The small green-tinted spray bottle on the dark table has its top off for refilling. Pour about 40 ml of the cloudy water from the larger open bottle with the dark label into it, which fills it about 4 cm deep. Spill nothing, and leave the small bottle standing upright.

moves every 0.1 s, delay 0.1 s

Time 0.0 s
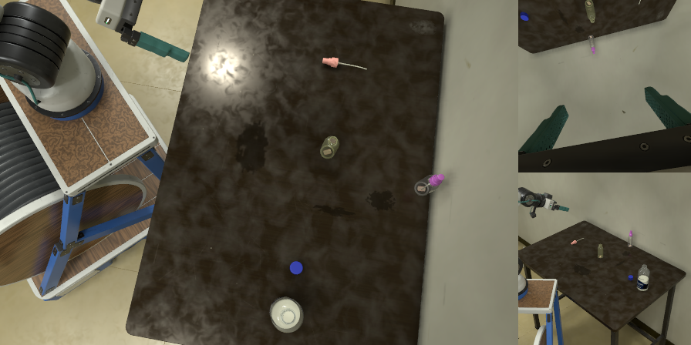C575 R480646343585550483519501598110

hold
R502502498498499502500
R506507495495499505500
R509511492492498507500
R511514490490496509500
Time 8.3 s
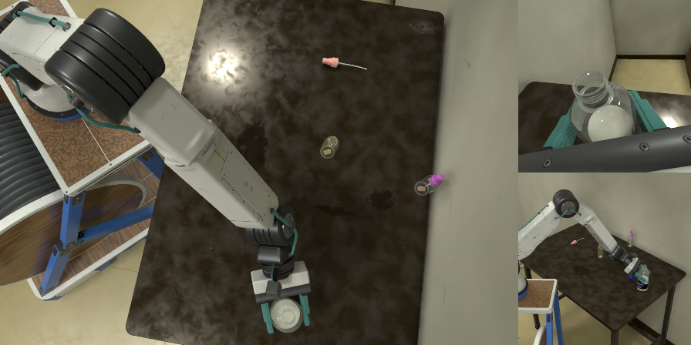C575 R519740224517550415402500481066

hold
hold
R500500500500500500496
R500500500500500500496
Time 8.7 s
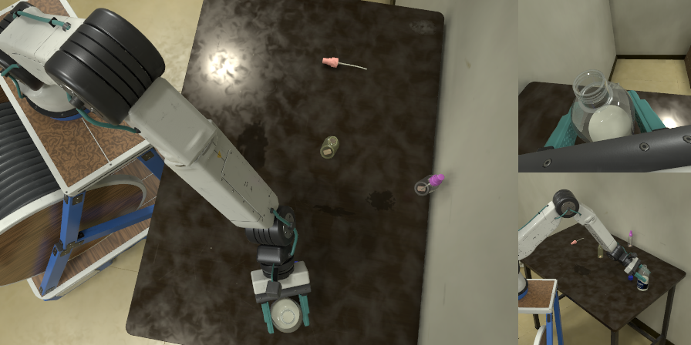C575 R519740224517550415402500481063

R500500500500500500505
hold
R500500500500500500505
hold
R500500500500500500505
R500498501
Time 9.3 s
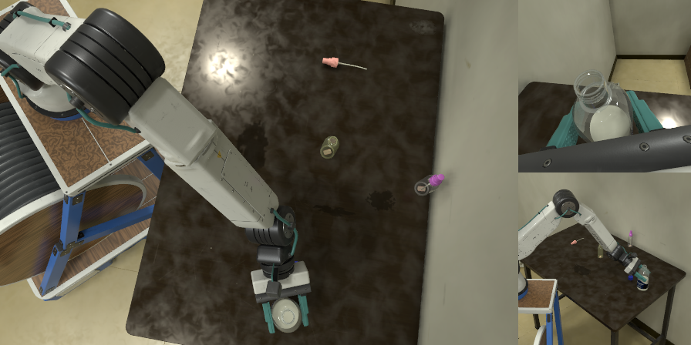C575 R519740224516550415402500481060

R499492502
R499483505499500499505
R499478512500499499500
R498477521500497500500
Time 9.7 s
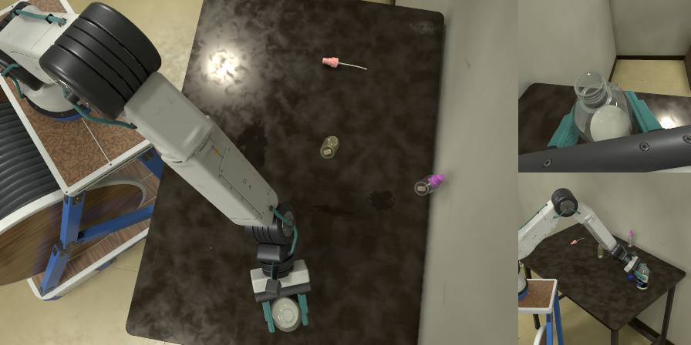C575 R518737226517550415402500481059

R496480530500495500500
R496485538500493500500
R496490543499491501500
R496494545499490502500
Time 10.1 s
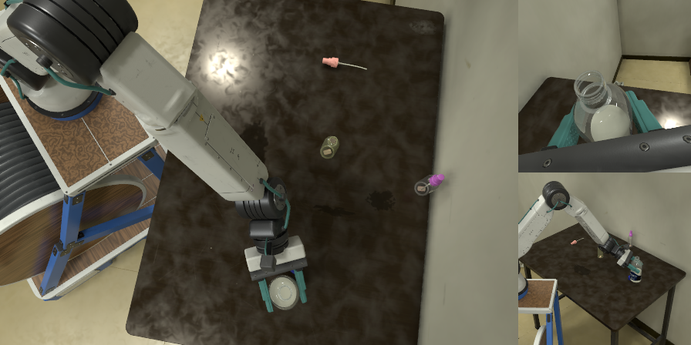C575 R517729238523550417404500473059

R496496546499489504500
R497498546498488506500
R497500545496488507500
R497501545496489508500
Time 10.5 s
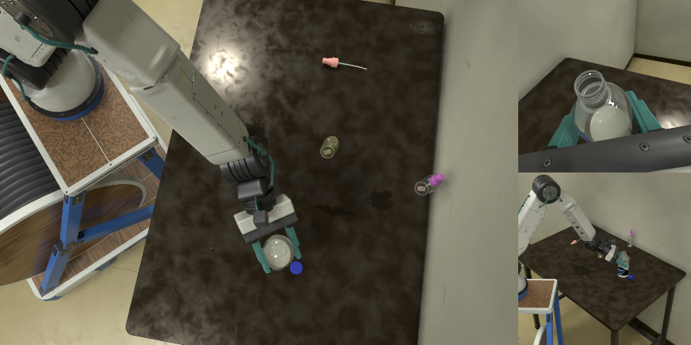C575 R516727259534550420410494458059

R498501545495489509500
R499501545494489509500
R501502545493489510500
R502502545492489510500
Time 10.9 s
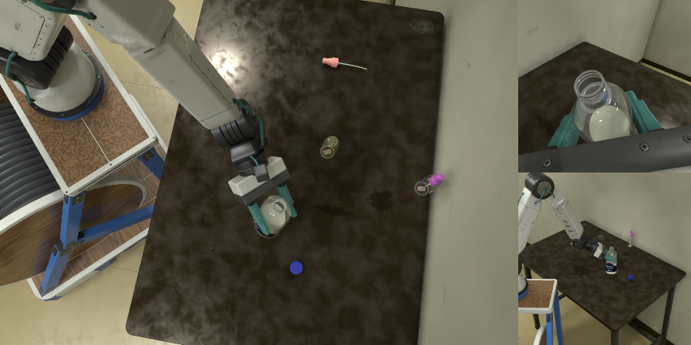C575 R515728279541549423420479444059

R503503544492490510500
R505503540491491510500
R508503535491492509500
R510503529493494507500
